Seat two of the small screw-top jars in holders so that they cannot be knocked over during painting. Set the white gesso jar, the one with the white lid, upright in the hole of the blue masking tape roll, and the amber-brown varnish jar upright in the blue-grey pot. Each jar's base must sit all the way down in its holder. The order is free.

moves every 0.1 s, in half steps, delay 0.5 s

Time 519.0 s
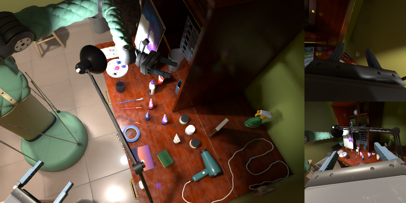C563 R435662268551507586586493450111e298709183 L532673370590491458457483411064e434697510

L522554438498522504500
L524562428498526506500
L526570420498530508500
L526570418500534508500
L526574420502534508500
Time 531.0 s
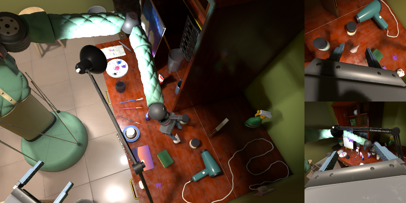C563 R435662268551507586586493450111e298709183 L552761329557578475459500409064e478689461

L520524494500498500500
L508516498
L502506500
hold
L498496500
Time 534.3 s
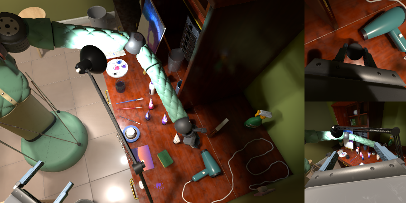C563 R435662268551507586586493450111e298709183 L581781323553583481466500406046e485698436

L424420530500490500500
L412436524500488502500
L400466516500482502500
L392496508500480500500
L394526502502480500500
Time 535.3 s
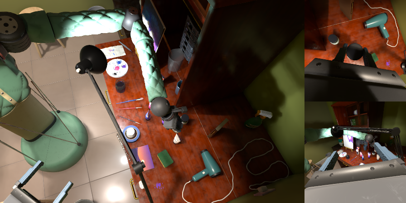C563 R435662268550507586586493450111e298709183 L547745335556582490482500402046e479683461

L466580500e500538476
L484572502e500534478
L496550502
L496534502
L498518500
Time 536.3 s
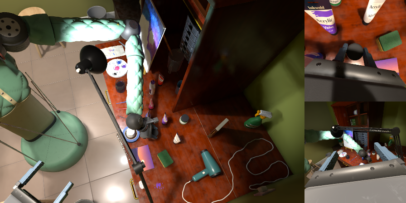C563 R435662268551507586586493450111e298709183 L521782336556583498496500400046e477698457

hold
hold
hold
R498498500500500500460 L496494500
R506510506500500502460 L494488502
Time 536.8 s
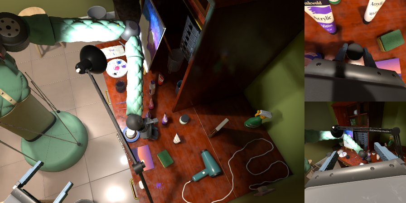C563 R435662268551507586586493450111e298709183 L521784336556583498496500400046e477698457

R516524514498502506460 L492478504500498500500
R528538522496504510471 L492464508
R538552532496504514500 L494452514500496498500
R548564540494506518500 L504444522500494496500
R556574544490508520500 L514440530500494494500
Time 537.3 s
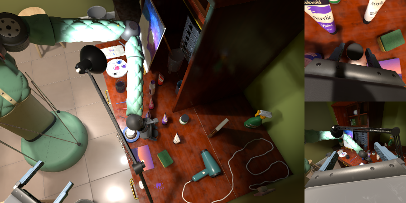C563 R435662268550507586586493450111e298709183 L521784336556583498496500400064e477698457

R560580548488510520500 L524438538500494494500
R558576550488510518500 L528446540500492494521
R558578552486510518500e574472510 L534448546500490494500
R558576550486510518500e576468512 L532454548500488492500
R556574550484512518500 L528462556502486490500
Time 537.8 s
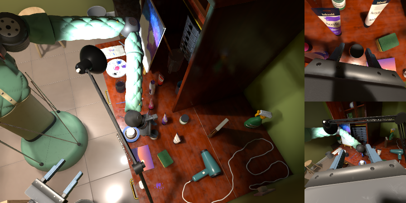C563 R445674275552515584585500447064e306708184 L520775339557582499499500400064e476695461

R556576554484512518500 L524468564502484488500
R554574552484510516500 L518478568502482488500
R554574552482510516500 L512486570502482486500
R554574552482512516500 L506494572504482486500
R556574554484512516500 L502500574504480486500
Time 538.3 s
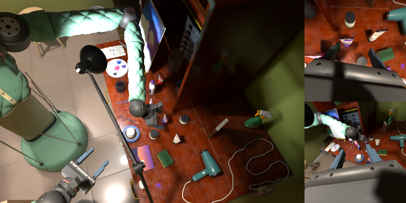C563 R460694287554532578580508441064e323700186 L527762349561579503506500400085e474687470

R556574554484512514500 L500504574504478486500
R554574554486514512500 L502506574506480486500
R554574554488514510500 L504508572506480486500e494496510
R552572552488514508500 L508506570506480486500
R552574552490514504500 L516504570506480486500
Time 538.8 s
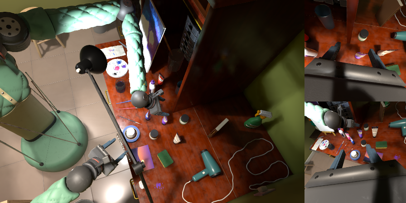C563 R478718303555553565571511431064e346693193 L534757369569571516523500403085e469683479

R554576552492516500500e562540574 L524506568506480488500
R554574548494516494500 L536506556506484490500
R550574546494516490500 L544506550506488492500
R544572542496516490500 L544510542504490494500
R538560534498512492500 L538512532502492496500
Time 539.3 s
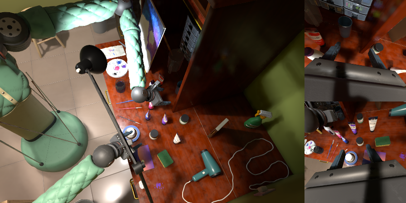C563 R492737316554566552563510423064e367696208 L535759387573562531539500408085e465680485

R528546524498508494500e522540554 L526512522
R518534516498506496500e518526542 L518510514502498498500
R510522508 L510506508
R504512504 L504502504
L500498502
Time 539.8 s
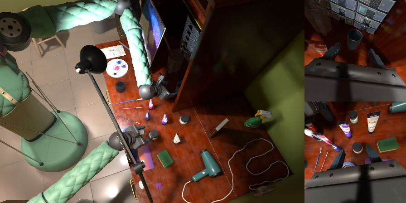C563 R509760330564567539550502413064e378710226 L546762404572552545553500415085e464680487

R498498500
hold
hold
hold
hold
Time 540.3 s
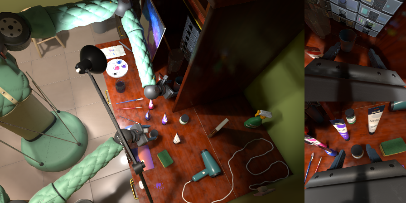C563 R514769334567565535546500411064e381717234 L551766408572551548555500417085e464681486

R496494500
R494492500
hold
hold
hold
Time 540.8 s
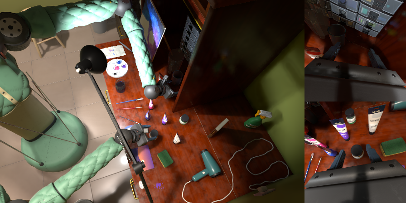C563 R515769334567565535546500411064e381717234 L551766408572551548555500417085e464682486

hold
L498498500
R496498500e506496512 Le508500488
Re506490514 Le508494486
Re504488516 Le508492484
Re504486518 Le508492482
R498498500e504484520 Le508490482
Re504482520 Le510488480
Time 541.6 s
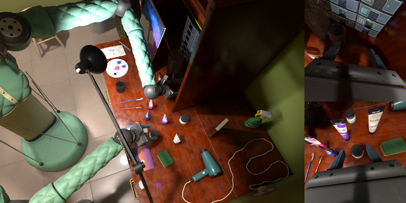C563 R514769334567565535546500411064e381717234 L551766408572551548555500417085e464682486

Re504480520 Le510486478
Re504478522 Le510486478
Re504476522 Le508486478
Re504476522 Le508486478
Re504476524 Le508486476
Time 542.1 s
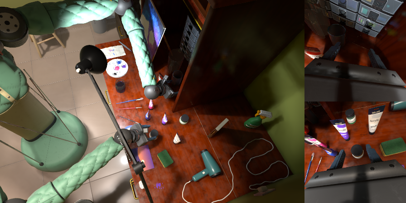C563 R514769334567565535546500411064e380714236 L551766408572551548555500417085e465677484

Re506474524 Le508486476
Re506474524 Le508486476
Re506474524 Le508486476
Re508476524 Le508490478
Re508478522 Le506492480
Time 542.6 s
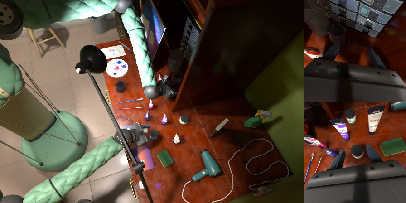C563 R514769334567565535546500411064e379708239 L551766408572551548555500417085e466671480

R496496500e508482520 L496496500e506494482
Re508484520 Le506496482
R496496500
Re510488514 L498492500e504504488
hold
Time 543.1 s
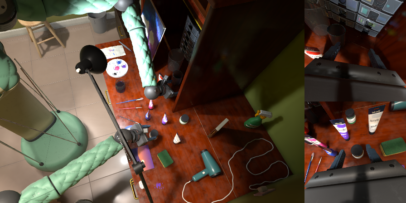C563 R514769334567565535546500411064e378702242 L551766408572551548555500417085e468665477

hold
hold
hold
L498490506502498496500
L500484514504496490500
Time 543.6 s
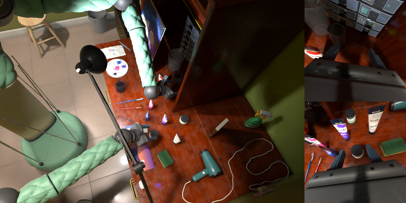C563 R514769334567565535546500411064e377700244 L551766408572551548555500417085e468663475

L502480528508490486500
L506478540510484486500
L508478554510476486500
L510480566510470486500
L512484570508466490500
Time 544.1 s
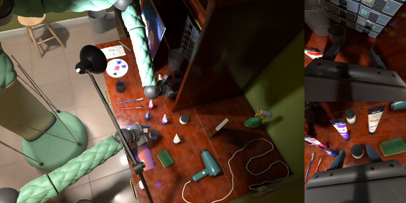C563 R514769334567565535546500411064e377699244 L551765409572549549556500417085e468663475

L514486568502466496500
L514490564498464502500
L510494556494466504500
L506498538488472506500
L504500526486478508500
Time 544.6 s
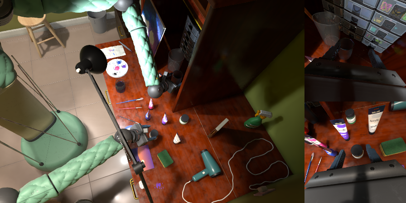C563 R514769334567565535546500411064e377699244 L554761423566536566571499430085e468664475

L502502516488484508500
L500506512490488506500e510508480
L498506506494494504500
L500504502496496502500
hold
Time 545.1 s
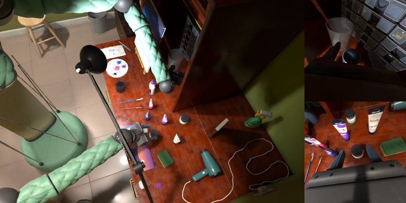C563 R514769334567565535546500411064e377699244 L558761437543541580589498454085e468665474

L498498500500500500500
L496496500
hold
hold
hold
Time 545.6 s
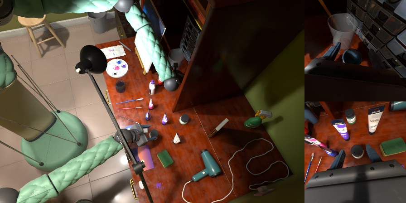C563 R514769334567565535546500411064e377699244 L559763440534548581592500461085e468664473

R502508502 L498508498500500500496
R508520506 L496522498
R512530510 L496534498
R514532510500500498500 L498540500
R512534510 L496546500
R512534510 L496544500
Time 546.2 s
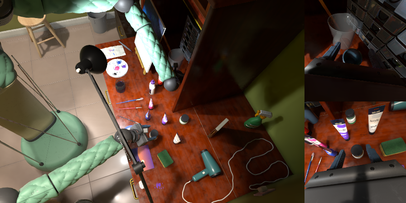C563 R514769334567565535546500411064e377699244 L558763440534548581592500461085e468664473

R510526508e526494540 L498532500
R506516506 L496522498
R502508504 L496514500
R498504504 L498504500
L498498500
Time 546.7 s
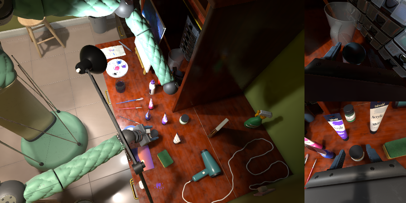C563 R518778336568565535546500411064e379702251 L558774439534548581592500461081e469670469

hold
R496496500500500500469 L496496500500500500474
hold
hold
hold
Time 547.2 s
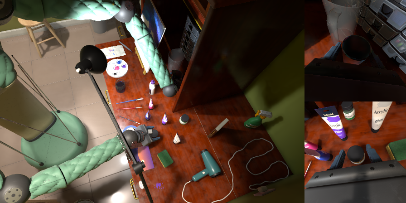C563 R521783338568565535546500411064e382703256 L558780439534548581592500461081e469674466

hold
hold
hold
hold
R494484502 L498480498502502498500
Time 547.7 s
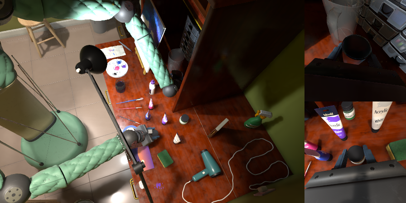C563 R521783338568565535546500411047e382703256 L558780439534548581592500461069e469674466

R492470504 L498462496502504498500
R492450508504496498500 L498438488504508494500
R490436510508492494500 L498420476508514490500
R488422516510486488500e516460476 L498410462514522488500
R486418520512482484500e518452472 L498412458518528486500
R484422524514480480500e520448474 L494424456518530486500
R478432524514480480500e524444476 L490436458520528486500
R474442524514482480500e526440478 L484450462520528488500
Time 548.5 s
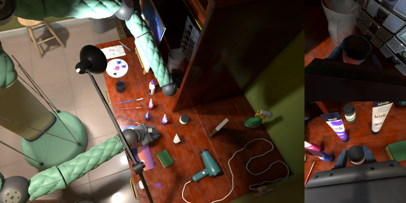C563 R521778338568564536547500412047e381701253 L559774438537547580591499458069e469671469

R470452526514482480500e528436482 L480460464522528488500
R464456526512480478500 L476462466522528488500
R462460524512480478500 L472468466522528490500
R458462524512482478500 L468472466524528490500
R456464524510482478500 L466476466526528490500e506502490
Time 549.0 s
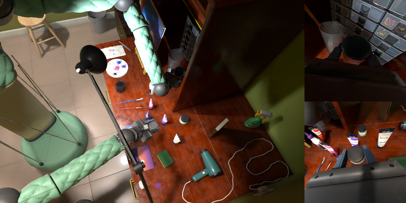C563 R518758343569549553560501420047e381693242 L558754427562529573577497436069e468663474

R456468524508482476500e522464502 L464480468526526492500
R458470522508482476500e522470506 L464480468526524494500
R456472524510482476500 L462484468528526494500
R454474524508484476500 L462486468528526494500
R456474520508486474500 L460488470528524494500
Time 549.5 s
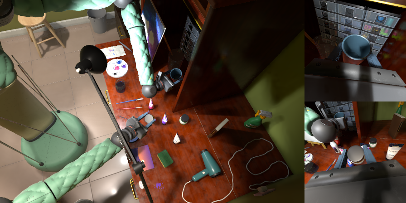C563 R510747349567529569572497431047e382684235 L551746418581509558558505418069e467661477

R454474520508484474500 L458488468530522494500
R456474520506484474500 L458488464530522496500
R460476516506486474500 L460488464530522496500
R460476514506486472500 L460488462532520498500
R462476512506488472500 L462488460532520498500
